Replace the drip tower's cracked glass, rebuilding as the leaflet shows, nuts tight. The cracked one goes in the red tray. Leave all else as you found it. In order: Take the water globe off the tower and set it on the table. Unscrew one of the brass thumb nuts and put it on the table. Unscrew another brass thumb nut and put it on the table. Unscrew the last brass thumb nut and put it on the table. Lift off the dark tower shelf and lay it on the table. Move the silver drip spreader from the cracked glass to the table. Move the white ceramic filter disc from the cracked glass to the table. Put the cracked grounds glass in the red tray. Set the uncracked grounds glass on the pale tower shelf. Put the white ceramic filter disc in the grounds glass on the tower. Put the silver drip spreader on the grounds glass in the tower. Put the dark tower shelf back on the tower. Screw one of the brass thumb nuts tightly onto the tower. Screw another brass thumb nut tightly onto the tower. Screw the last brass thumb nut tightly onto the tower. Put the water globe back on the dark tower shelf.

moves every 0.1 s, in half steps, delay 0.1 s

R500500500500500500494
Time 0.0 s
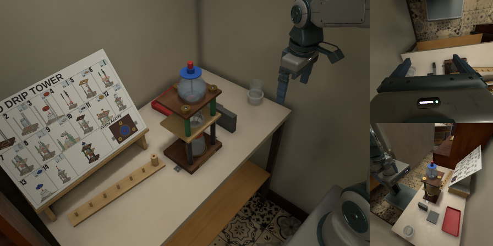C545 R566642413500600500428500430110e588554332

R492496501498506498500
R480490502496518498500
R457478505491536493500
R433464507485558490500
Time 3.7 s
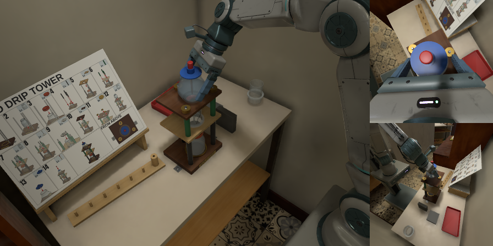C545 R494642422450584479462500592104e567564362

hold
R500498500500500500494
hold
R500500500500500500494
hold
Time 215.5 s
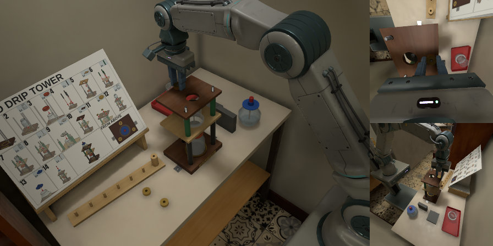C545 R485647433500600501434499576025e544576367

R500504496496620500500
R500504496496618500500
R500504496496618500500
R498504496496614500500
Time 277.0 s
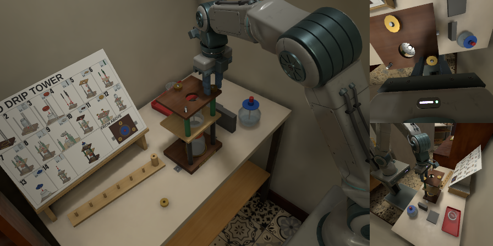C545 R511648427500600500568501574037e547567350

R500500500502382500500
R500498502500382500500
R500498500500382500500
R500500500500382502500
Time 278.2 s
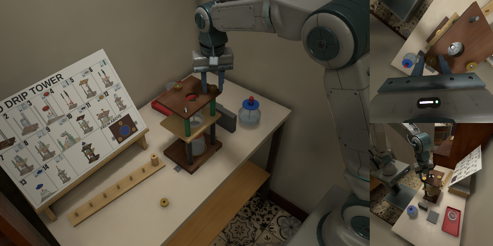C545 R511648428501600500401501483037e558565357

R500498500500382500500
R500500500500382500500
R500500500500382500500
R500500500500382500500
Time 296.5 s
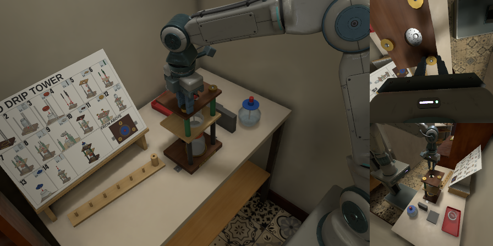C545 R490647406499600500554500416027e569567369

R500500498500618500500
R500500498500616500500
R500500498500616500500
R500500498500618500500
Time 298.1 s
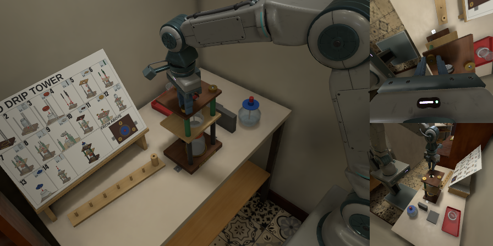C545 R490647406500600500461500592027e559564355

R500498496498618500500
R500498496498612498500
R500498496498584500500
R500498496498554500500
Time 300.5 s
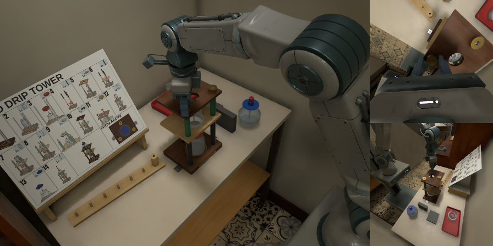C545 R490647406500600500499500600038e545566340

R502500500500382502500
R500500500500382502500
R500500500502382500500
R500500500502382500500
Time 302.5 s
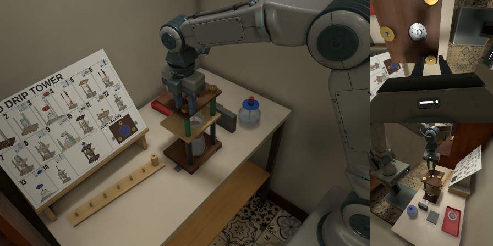C545 R490647406500600500585500447038e558564355

R500500500500382502500e508500505
R500500500500382502500
R500500500500382500500
R502500500500392500500
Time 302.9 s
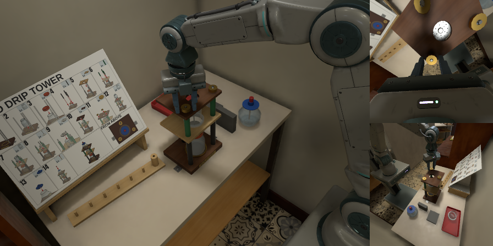C545 R490647406500600499596500527038e560564357

R500500500500420500500
R498500500500446502500
R500500500500460502500
R502500500500464500500e521506530
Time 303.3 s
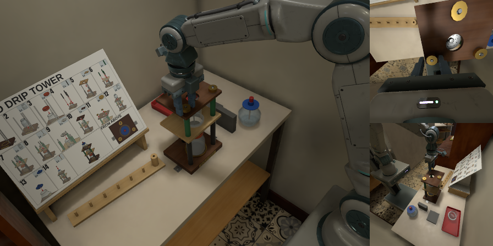C545 R490647406500600499569500572038e561564359

R500500498500464498500e539514561
R502500502500466500500e546522576
R502498502500478502500e533518550
hold
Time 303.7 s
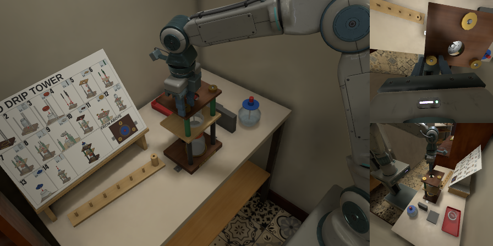C545 R491648406501600500552500585038e568567369

R496498498500498500500
hold
hold
R500500498500500500463
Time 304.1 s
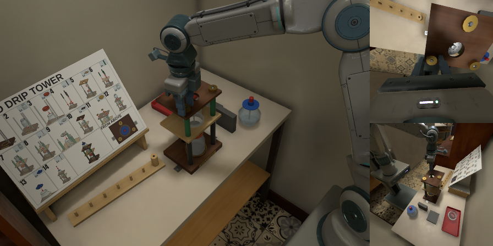C545 R490647406500600499548500588038e569568371

hold
R500500498
hold
R500500498500508500500
R500500498500546500500
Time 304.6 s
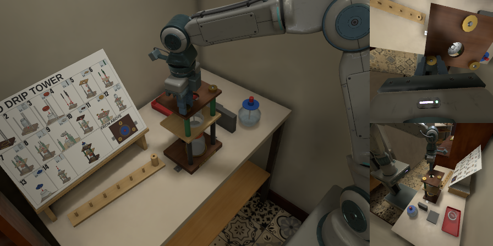C545 R491647406500600500548500588027e569568371

R500500498500588500500
R500500498500612500500
R500500498500618500500
R500500498500620500500
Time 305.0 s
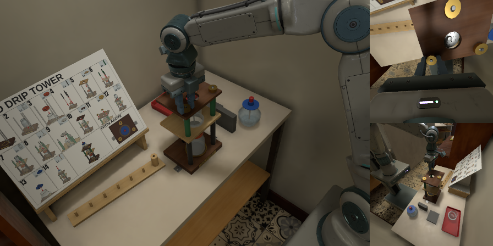C545 R490647406500600500585500553027e568567368

R500500498500618500500
R502500500500618500500
R502500500500618498500
R502500498500620498500
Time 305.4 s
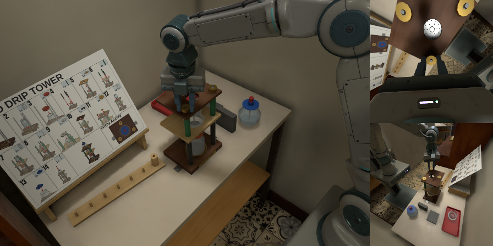C545 R490647406499600500597501474027e565565363

R502500498500620498500
R502500498500620498500
R504500498500618498500
R504500498500618498500
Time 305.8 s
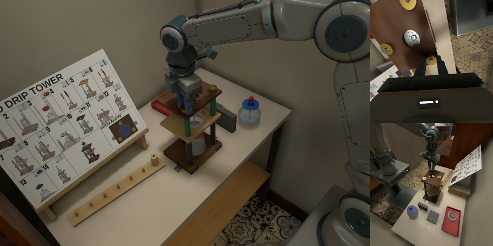C545 R490647406499600500546500411027e563564360

R504500498500618498500
R504500496498620498500
R504500496498618498500
R504500496498618498500
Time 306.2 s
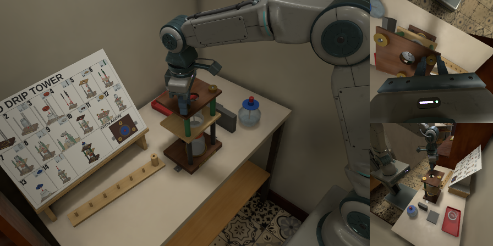C545 R490647406499600501465500406027e560564357

R504500496498618498500
R504500496498620500500
R504500496498620500500
R502500496498618500500
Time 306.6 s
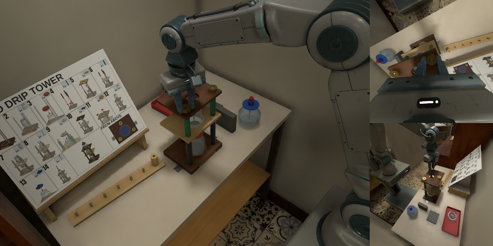C545 R490647406500600501407500462027e558564354

R502500496498618500500
R502500496498618500500
R502500496498618500500
R502500496498618500500
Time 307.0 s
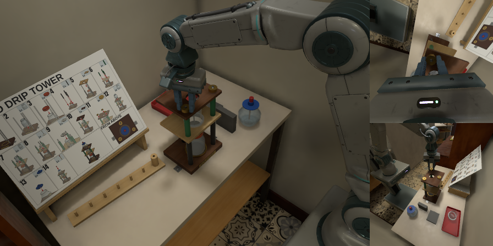C545 R490647406500600501406500533027e556564351

R502500496498620500500
R500500496498620500500
R500500496498618500500
R500500498498618500500
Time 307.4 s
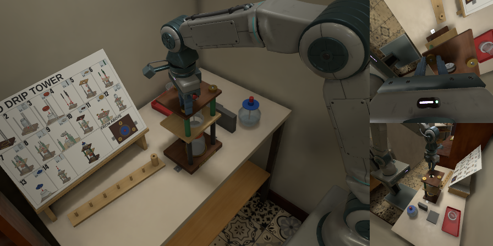C545 R491647406500600501461499592027e554564349

R500500498498614500500
R500500498498586500500
R500500498498558500500
R500500498498542500500
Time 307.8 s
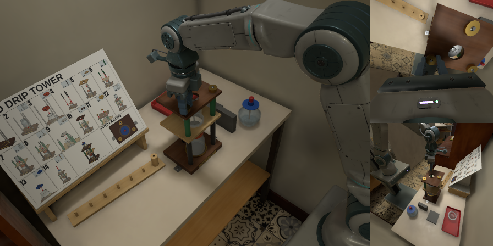C545 R491647406500600501544499590027e552564346

R502502500498538500500e483504488
R502504500496536500500e460512465
R502504500496536500500e440520447
R500502500498526500500e449520454
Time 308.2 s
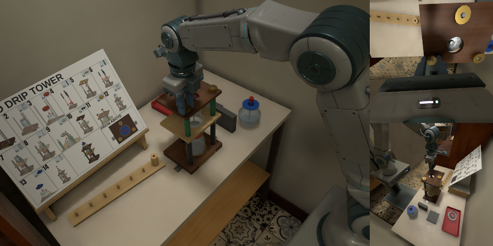C545 R491647406500600501565499576027e548565343

hold
hold
hold
R502502500500500500511
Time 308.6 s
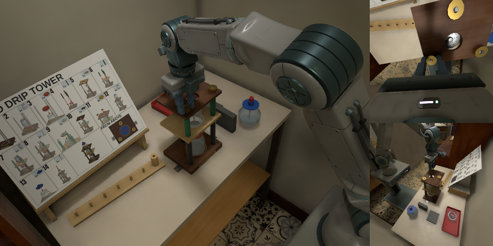C545 R491647406500600500575500566027e542568337

hold
hold
hold
R500500500500486502500
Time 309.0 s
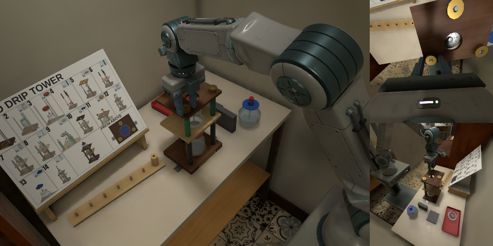C545 R491647406500600500576500566038e542568337

R500500500500444502500
R500498500500404502500
R500498502500386500500
R500500500502384500500
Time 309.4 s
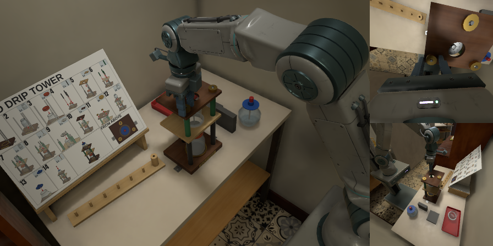C545 R491647406500600500539500592038e544567339

R500500500500382502500
R500498500500382502500
R500500500500382502500
R500500500500382502500
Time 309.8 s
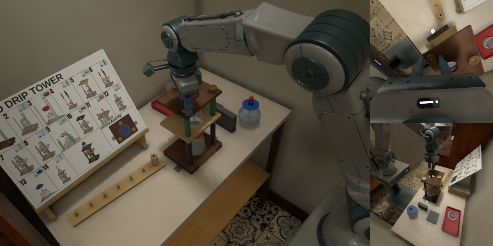C545 R491647406500600500459500591038e547565342

R500500500500382502500
R500500500500382500500
R500500498500382500500
R500498500500382502500
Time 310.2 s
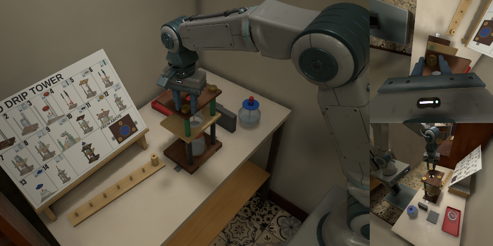C545 R491647406501600500405501531038e550565345

R500500502500382502500
R500500500500382502500
R500500498500382500500
R500498500502384500500
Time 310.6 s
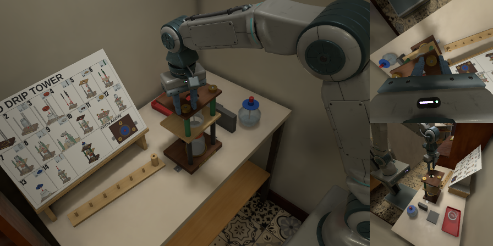C545 R491647406500600500413500451038e553564348

R500500500500384502500
R500500500500382502500
R502500500500382500500
R500500500502382500500
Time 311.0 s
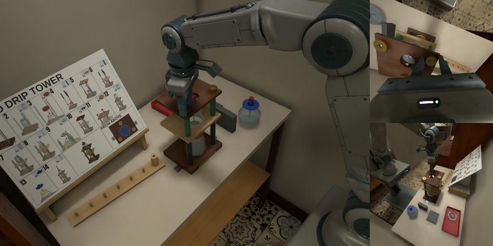C545 R491647406500600500477500403038e556564351

R500500500500382500500
R500500500500382500500
R500500500500382500500
R500500500500382500500
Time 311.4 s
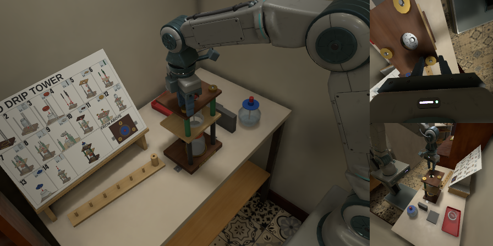C545 R490647406500600500556500417038e558564353

R500500500500382502500
R500500500500382502500
R500500498500382500500
R500500500500382500500e503502508
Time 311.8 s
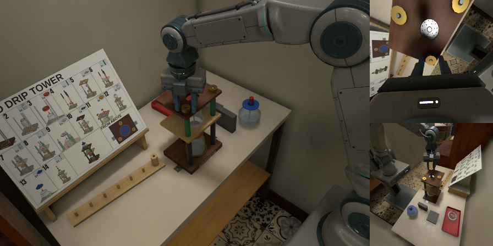C545 R491647406500600500599500486038e560564356

R500500500500384500500
R500500500500392500500
R500500500500420500500
R500500500500446502500
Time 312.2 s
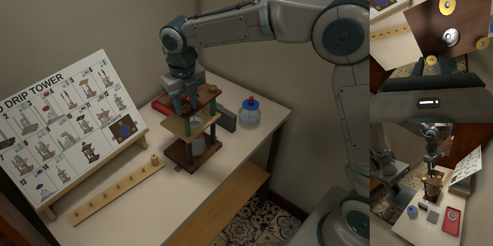C545 R490648406500600500580500560038e561564358

R500500500500460500500
R500502500500462500500e519506530
R500502500500462500500e537516561
R502500502500466500500e548522574
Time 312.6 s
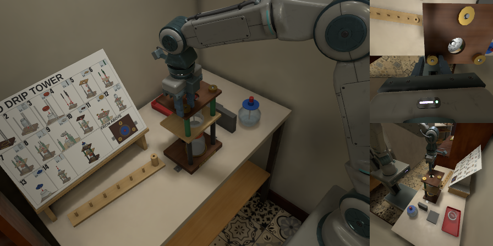C545 R490648405500600500559500581038e563565361

R502496502500478500500
hold
Re504502504
hold
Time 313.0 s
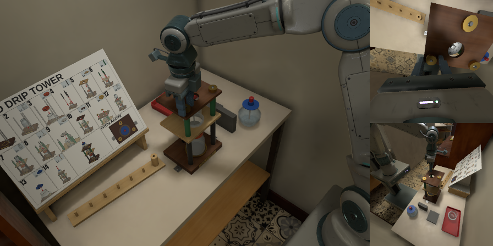C545 R490648406500600500548500588038e569568371

hold
R500500498500500500463
hold
hold
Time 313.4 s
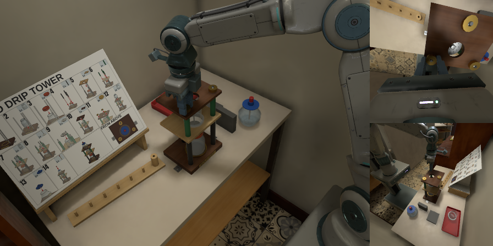C545 R491648406500600500548500588027e569568371

hold
R500500498500508500500
R500500498500546500500
R500500498500588500500
R500500498500612500500
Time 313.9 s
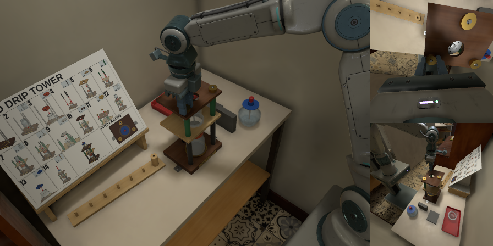C545 R491648406500600500558500581026e569567370

R500500498500618500500
R500500500500620500500
R500500500500620500500
R500500500500618500500
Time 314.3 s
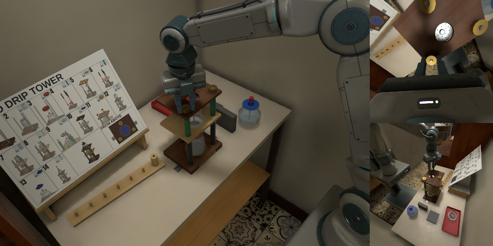C545 R490648406500600500599500515026e566566366

R502500500502618500500
R502500500502618500500
R502500498500618500500
R502500498500618500500
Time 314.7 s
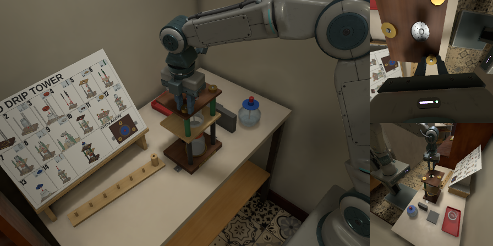C545 R490648406500600500577500437026e563565362

R504500498500618500500
R504500498500618500500
R504500498500618500500
R504500496500618500500
